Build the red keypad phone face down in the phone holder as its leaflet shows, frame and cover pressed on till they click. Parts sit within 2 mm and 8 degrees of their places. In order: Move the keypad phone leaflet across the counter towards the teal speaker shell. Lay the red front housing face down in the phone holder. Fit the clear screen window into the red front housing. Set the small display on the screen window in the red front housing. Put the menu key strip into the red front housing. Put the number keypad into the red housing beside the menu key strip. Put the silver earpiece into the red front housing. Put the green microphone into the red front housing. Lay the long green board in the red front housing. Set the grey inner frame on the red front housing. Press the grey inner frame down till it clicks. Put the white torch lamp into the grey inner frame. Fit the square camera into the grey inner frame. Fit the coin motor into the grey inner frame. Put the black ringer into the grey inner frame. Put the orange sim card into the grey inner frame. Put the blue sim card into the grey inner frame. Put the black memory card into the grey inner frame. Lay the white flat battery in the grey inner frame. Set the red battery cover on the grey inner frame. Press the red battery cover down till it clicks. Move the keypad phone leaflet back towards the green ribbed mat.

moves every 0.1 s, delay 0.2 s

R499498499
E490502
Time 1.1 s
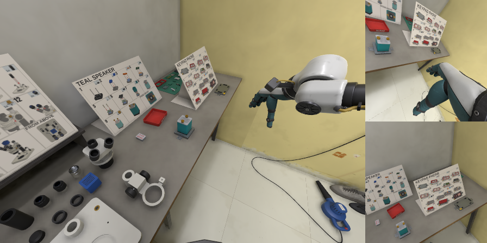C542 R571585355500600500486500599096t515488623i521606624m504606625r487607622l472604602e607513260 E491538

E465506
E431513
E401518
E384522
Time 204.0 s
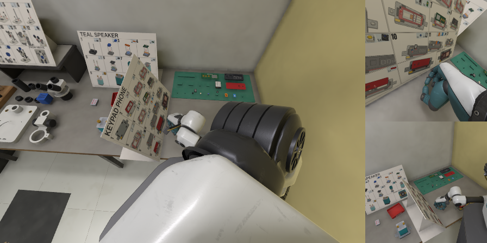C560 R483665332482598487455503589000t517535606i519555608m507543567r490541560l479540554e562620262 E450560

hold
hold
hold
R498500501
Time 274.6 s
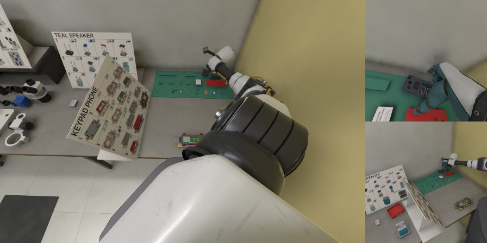C560 R545660435479597507534500594072t515488623i516605624m506544574r490540566l479539560e557595328 E450560

R499502499
R499506500
R499509500
R499509499
R499506498
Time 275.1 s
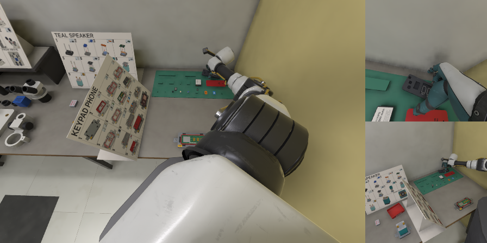C560 R545663435479597507534500594072t515488623i516605624m506544574r490540566l479539560e554597329 E450560

R499502498
hold
hold
hold
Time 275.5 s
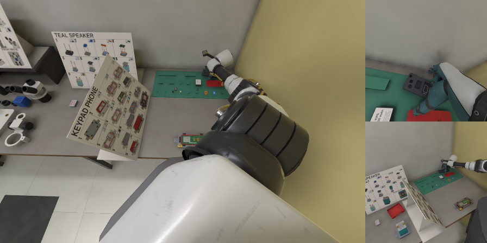C560 R545665435479597507534500594072t515488623i516605624m506544574r490540566l479539560e551598329 E450560

Rt500508502i499493502
Rt500516501i499482498
Rt501516498
Rt500512494i500488491
Rt500506493i500495492
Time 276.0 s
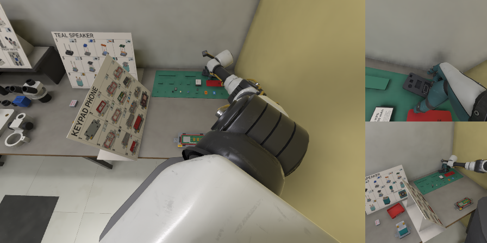C560 R545665435479597507534500594049t515502624i515588623m506544574r490540566l479539560e551598329 E450560

Rt500503495i501497493
Rt500504494i500499498
Rt500505498i500497500r500500499l500500499
Rt500502497i500500499r500499500
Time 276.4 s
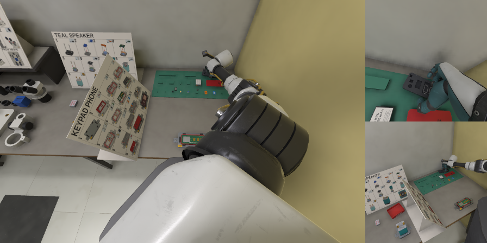C560 R545665435479597507534500594039t515510616i515583614m506544574r490540566l479539560e551598329 E450560

Rt500502500i500497499r500500499
Rt500505500i501495499m500500497r500501498l500501498
Rt500499499i500501500m500499500r500500501l500500501
Rm500500501r500500501l500500501
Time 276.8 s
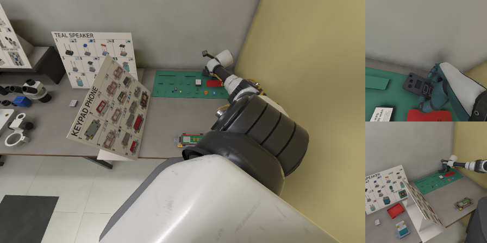C560 R545665435479597507534500594035t515513614i515580614m506544574r490540565l479539559e551598329 E450560

hold
hold
hold
hold
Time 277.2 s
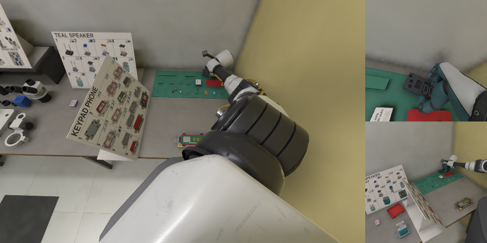C560 R545665435479597507534500594037t515512613i515582614m506544574r490540566l479539560e551598329 E450560

R500503498500499499500
R500508498499498499500
R498510498
R498507498
hold
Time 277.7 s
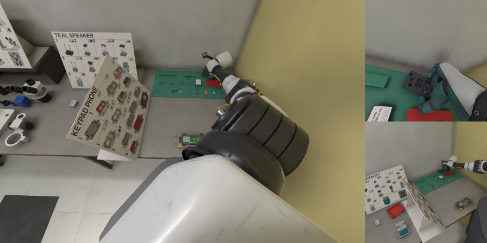C560 R545668435479598506533501594037t515512613i515582614m506544574r490540566l479539560e548599330 E450560

hold
hold
Rt501505494i501496494
hold
Ri501496495
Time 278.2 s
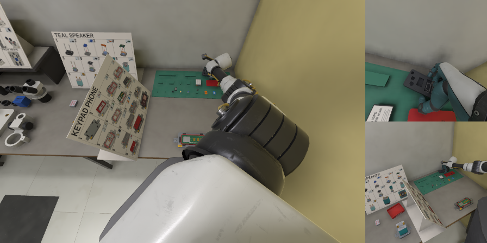C560 R545670435480598506533501594035t516513611i516581612m506544574r490540566l479539560e546599330 E450560

Rt499500502i499499502
Rm500500497r500500498l500501498
Rt500502500i500497499r500500497l501500497
Rt501503498m500500497r500500497l501500497
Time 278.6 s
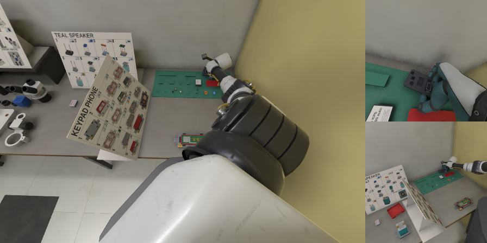C560 R545670435480598506533501594033t515514610i515579611m506544573r490540565l479539559e546599330 E450560

Rm500500497r500500497l500500498
Rr500501498l500501498
Rm500500498
hold
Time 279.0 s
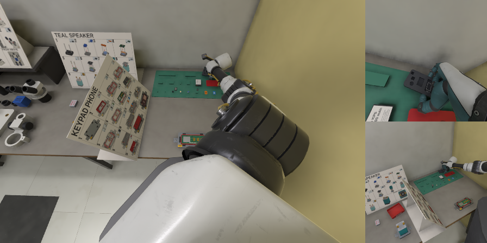C560 R545670435480598506533501594032t516515608i516579608m507544569r490540562l479540556e546599330 E450560

R499494497
R497486496
R490484493500498499500
R479489486500496500500
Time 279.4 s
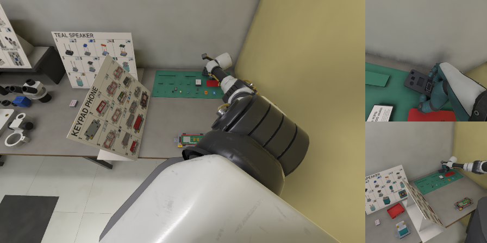C560 R545668435480598506533501594032t516515608i516579608m507544568r490541561l479540555e549599329 E450560

R468496479500494500500
R459497475500492500500
R453498473500491500500
R452498472500491500500
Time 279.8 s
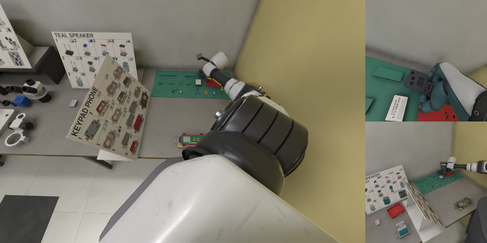C560 R533666428480598505525500597032t516515608i516579608m507544568r490541561l479540555e556600324 E450560

R454499471500491501500
R454499470500491501500
R456499468500491500500
R458498465500490500500
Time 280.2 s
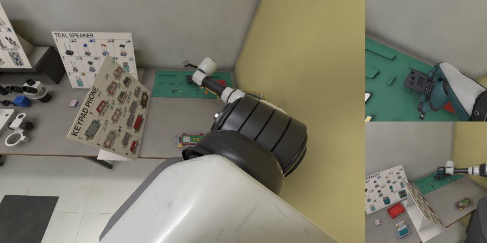C560 R514666417479598503513500599032t516515608i516579608m507544568r490541561l479540555e557606318 E450560

R462498462499489501500
R465499459499488501500
R467499459499488500500
R470499460499488500500
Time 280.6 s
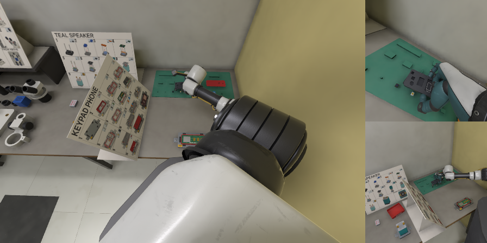C560 R497665402479598499498500600032t516515608i516579608m507544568r490541561l479540555e556611312 E450560

R476498467499490500500
R482499476499493500500
R489499485499496501500
hold
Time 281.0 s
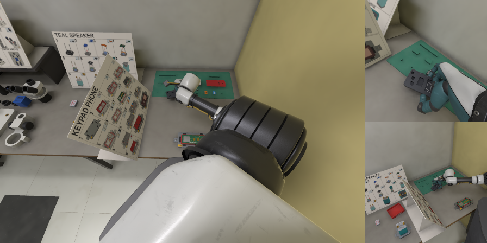C560 R487665388480598496484501599032t516515608i516579608m507544568r490541561l479540555e555616305 E450560

R499499498
hold
hold
hold
hold
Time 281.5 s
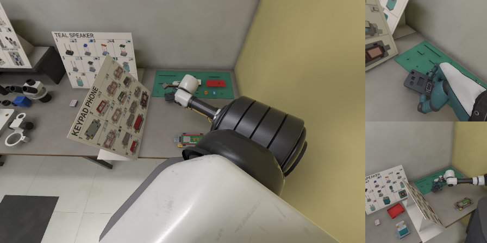C560 R486665387479598495483501598032t516515608i516579608m507544568r490541561l479540555e555616305 E450560

R499499500t499502499r500500499
hold
R499499500
R499499500
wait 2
B501501497
B503504489
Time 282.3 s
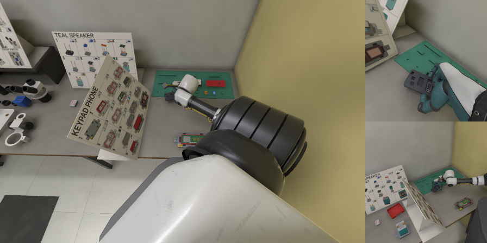C560 R486666387479598495483502598031t515516608i516579608m507544568r490541560l479540555e555616305 E450560

B506509477
B510514464
B514518453
B517521444
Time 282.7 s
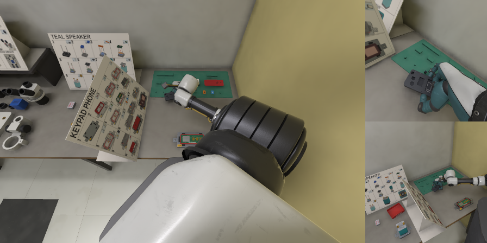C560 R485666386479598495483501598031t515516608i516579608m507544568r490541560l479540555e554616304 E450560

B520525434
B521527428
B523528424
B524529420
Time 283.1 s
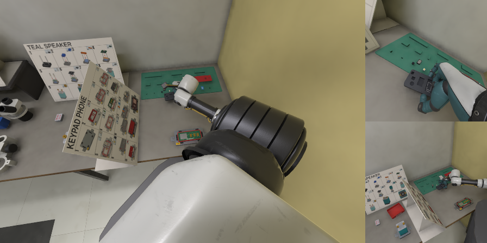C560 R486666387479598495483501598031t515516608i516579608m507544568r490541560l479540555e555616302 E450560

B524530419
B524529420
B523527425
B521526430
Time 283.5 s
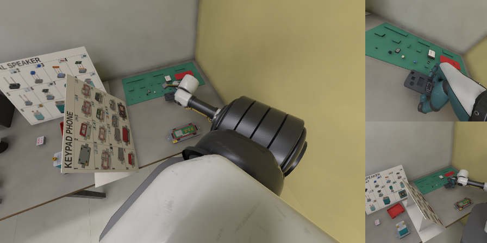C560 R486666387479598495483501598031t515516608i516579608m507544568r490541560l479540555e555616303 E450560

R499499500500500499500 B518524437
B515520447
R500499499 B513516456
B509512469
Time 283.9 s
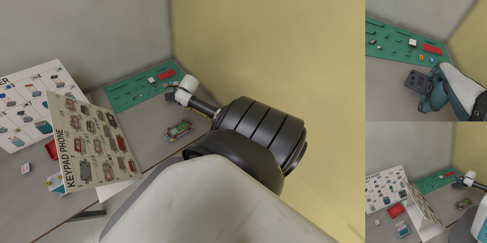C560 R486666387479598495483502598031t515516608i516579608m507544568r490541560l479540555e555616304 E450560

B505507481
R500498500
hold
hold
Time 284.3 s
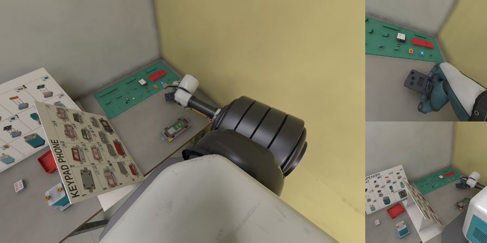C560 R487666387480598495483502598031t515516608i516579608m507544568r490541560l479540555e556616305 E450560

hold
hold
R499498488500497500500
R500499477500494500500
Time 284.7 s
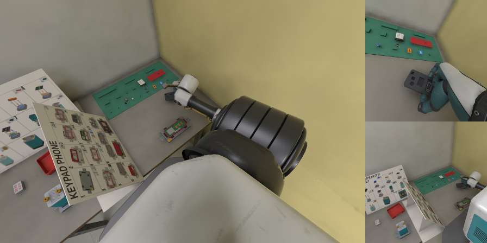C560 R486666387479598495483502598031t515516608i516579608m507544568r490541560l479540555e554616304 E450560

R502499465500490500500
R503498456500488500500
R503498450500486500500
R502499449500486501500
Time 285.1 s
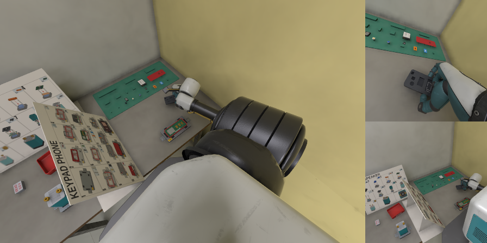C560 R487666376480598493473501596031t515516608i516579608m507544568r490541560l479540555e564614299 E450560

R502499449499486501500
R502499449499486500500
R501499451499486500500
R501500455499487500500
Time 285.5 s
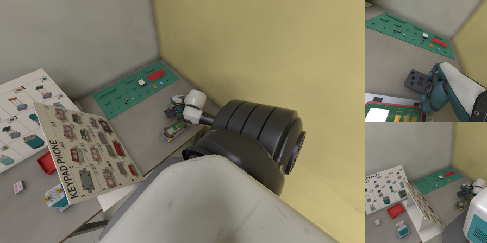C560 R488665353482598489452501588031t515516608i516579608m507544568r490541560l479540555e574610290 E450560

R501500465499490500500
R500500476500493500500
R499501487
R498501495
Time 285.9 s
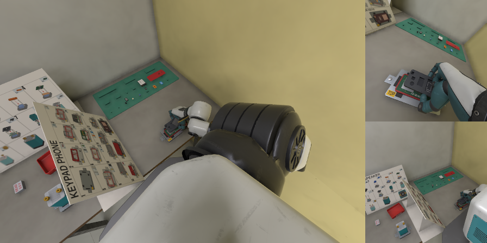C560 R489666339483598486440501580031t515516608i516579608m507544568r490541560l479540555e578608281 E450560

R498501499499499500500
hold
hold
R499499500
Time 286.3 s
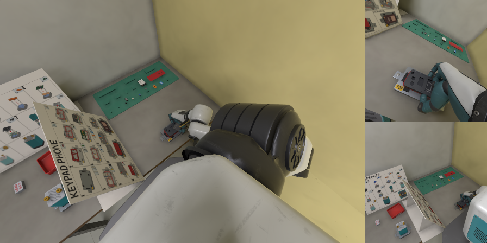C560 R489666336483598485438501579031t515516608i516579608m507544568r490541560l479540555e578608280 E450560

hold
hold
hold
hold
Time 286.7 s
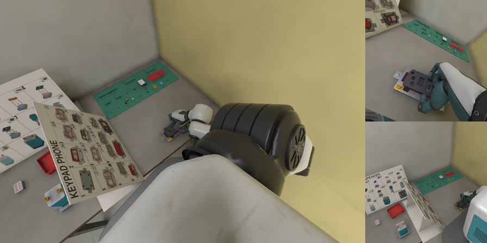C560 R489666336483597485438501579031t515516608i516579608m507544568r490541560l479540555e578608280 E450560

hold
hold
R498500500
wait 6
R496501500498501503500
R495504500497501505500
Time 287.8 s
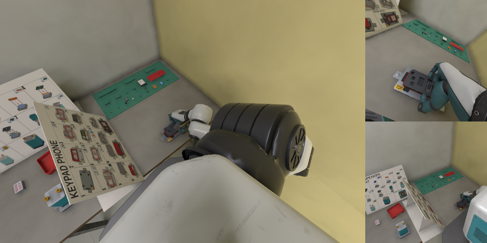C560 R489666337483597485438501579031t515516608i516579608m507544568r490541560l479540555e578609280 E450560

R496504500498501504500
R498502500
hold
R499500499500500500500
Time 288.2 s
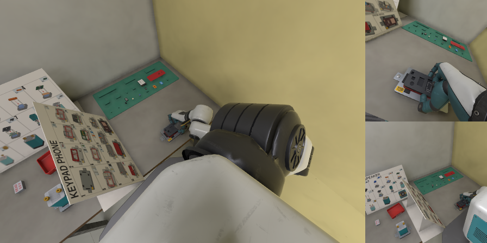C560 R487668336478596483439500579031t515516608i516579608m507544568r490541560l479540555e578609280 E450560

hold
hold
R498499500
hold
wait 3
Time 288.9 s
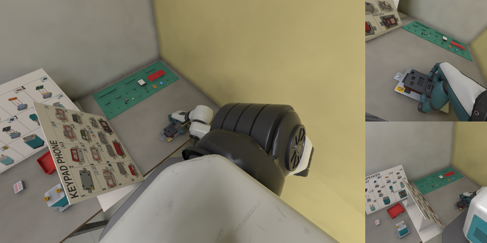C560 R487668336478596483439500579031t515516608i516579608m507544568r490541560l479540555e578609280 E450560

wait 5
R499500500
hold
hold
hold
Rt500501500i500498500
Rt500499500i500499500
Rt499498503i499502503
Ri499503504
hold
Rt500499502m500500502r500500501l500500501
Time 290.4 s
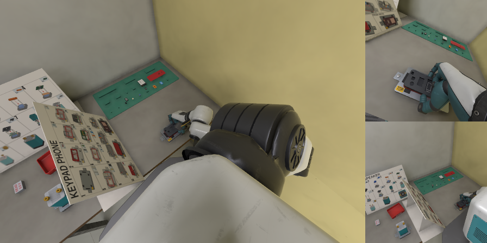C560 R487668336478596483439500579035t515514610i515582612m507544568r490541560l479540555e578609280 E450560

R498495500i500500501r500500502l500500502
R498487500
R498480500t500499500m500500502r500500502
R499478499m500500503r500500502l500500501
R498484499l500500502
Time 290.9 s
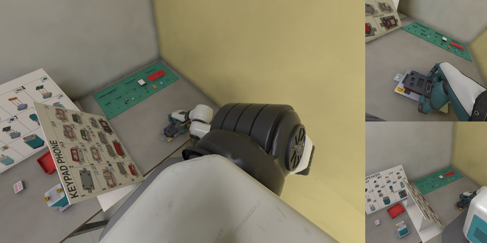C560 R487665337478596483439500579036t515513612i515582613m507544570r490541562l479540557e580605283 E450560

R498492499m500500502r500500502
R498497500
Rl500499501
Rr500499501
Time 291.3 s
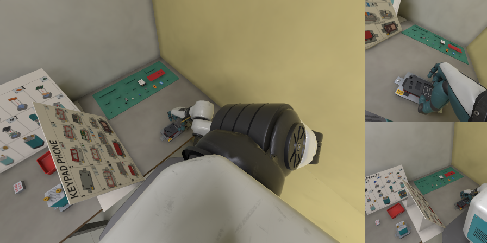C560 R487660336478596483439500579036t515512612i515582613m506544573r491541565l478540558e583602287 E450560

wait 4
Rt500499501i500501501m500500501
Rt501495506i501507507m499500512
Rt502487511i503515511m498514535
Rt501481510i507519509m499537546
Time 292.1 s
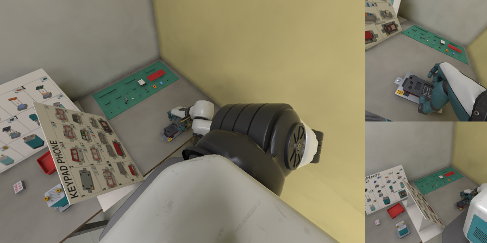C560 R487660336478596483439500579039t515510614i515585616m506543577r491540566l478539559e583602287 E450560

Rt500483505i507512505m501557536
Rt501489500i505504501m502546515
Rt499496500i503502500m501527502
Rt499498500i501503499
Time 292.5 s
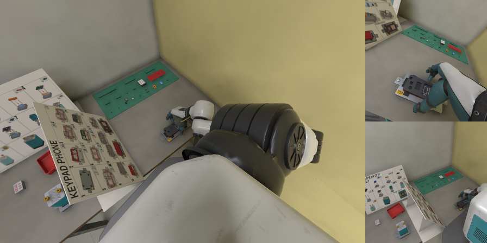C560 R487660336478596483439500579096t516489623i522603625m506596626r491540566l478539559e583602287 E450560

Ri501504499
hold
R498499500501500499500t500512501i500490501m500492500
R498499500504499495500t500517502i500487501m500489500
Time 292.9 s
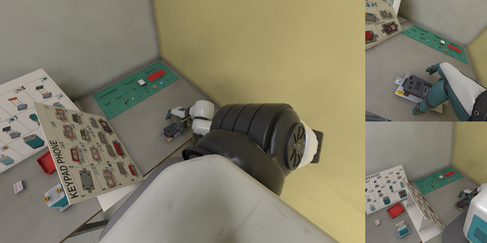C560 R487660336478596483439500579096t515488623i524605625m506606626r491540566l478539559e583602287 E450560

R498499500507499491500t500515501i500488500m500489500
R497499499509499489500t500512500i500490500m500489500
R497499499509499489500t500512500i500489500m500488500
R498501500507499491500t500513500i500489500m500488500
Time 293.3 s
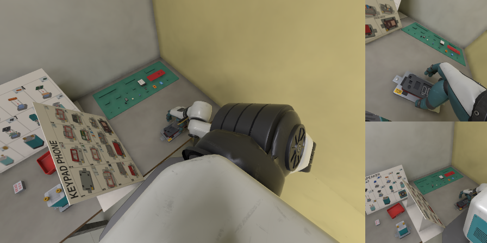C560 R487660337488599491438500579070t515506625i524590626m506592626r491540566l478539559e576610279 E450560

R499502500505499494500t500512500i500489500m500488500
R499502500t500510500i500488500m500488500
Rt500508500i500489500m500488500
R499499500500500499500t500502499i500497499m500498499
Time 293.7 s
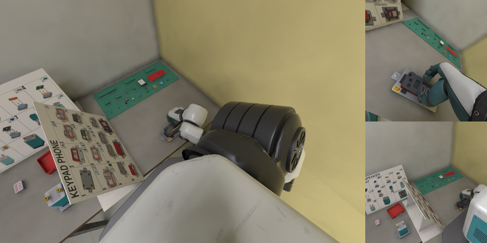C560 R488661337497600498437500578040t515521625i524575626m506576626r491540566l478539559e568617271 E450560

Ri500498500m500498500
Rt500502499i500497499m500497499
Rt500509498i500493499m500493498r499501498l501500498
R498499500t501515497i499492498m500492498r500500497
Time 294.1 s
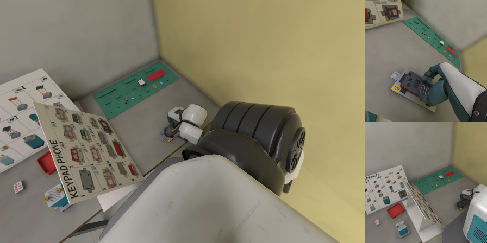C560 R488661337498600498437500578031t515524624i524569625m506570625r491540566l478539559e568618270 E450560

Rt500497501i500502501m500502501r500500501l500500501
R498502500t500499501i500501501m500500501r500500501l500500501
R499504499t499493502i501504501m500503501r500500502l500500502
R499505499
